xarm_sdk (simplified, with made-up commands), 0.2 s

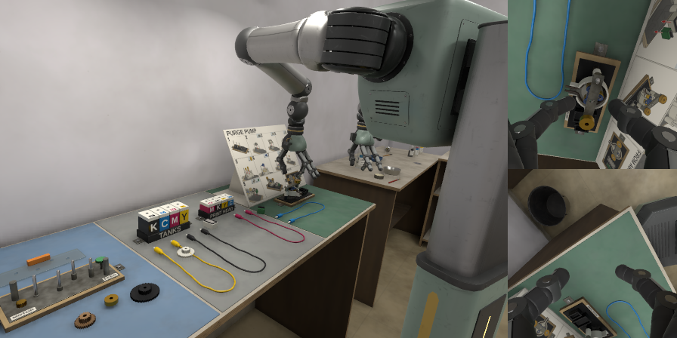R 462 -313 147, 1 0 -100, -98 18 -1, 50, tips 0 -35 145, 23 103 129, 0 33 147, -23 101 131. L 513 -7 126, 1 -2 -100, 88 47 0, 35, tips 0 27 144, 23 -99 132, 0 -26 146, -23 -96 135. Base. Camera -362 702 427, 82 -51 -26, -51 -86 7
right.set_servo_cartesian([462.4, -313.1, 147.3, -179.4, 0.3, -100.4])
right.set_gripper_position(337)
right.move_thumb(0.0, -34.7, 145.1)
right.move_index(23.0, 102.5, 129.0)
right.move_middle(0.0, 33.0, 146.7)
right.move_ring(-23.0, 101.0, 130.6)
left.set_servo_cartesian([513.2, -6.6, 125.6, 179.8, 1.2, 118.3])
left.set_gripper_position(235)
left.move_thumb(0.0, 26.5, 144.4)
left.move_index(23.0, -99.5, 132.0)
left.move_middle(0.0, -26.1, 146.5)
left.move_ring(-23.0, -96.4, 134.6)
base.move(0.0, 0.0, 0.0)

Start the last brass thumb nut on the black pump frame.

right.set_servo_cartesian([462.4, -312.7, 147.2, -179.3, 0.1, -100.4])
right.set_gripper_position(338)
right.move_thumb(0.0, -35.1, 145.1)
right.move_index(23.0, 102.6, 128.9)
right.move_middle(0.0, 33.1, 146.7)
right.move_ring(-23.0, 102.9, 128.8)
left.set_servo_cartesian([487.7, 47.2, 124.4, 180.0, 0.5, 119.3])
left.set_gripper_position(238)
left.move_thumb(0.0, 27.5, 145.4)
left.move_index(23.0, -101.5, 129.9)
left.move_middle(0.0, -25.5, 146.9)
left.move_ring(-23.0, -100.0, 131.1)
base.move(0.1, 0.0, 0.0)
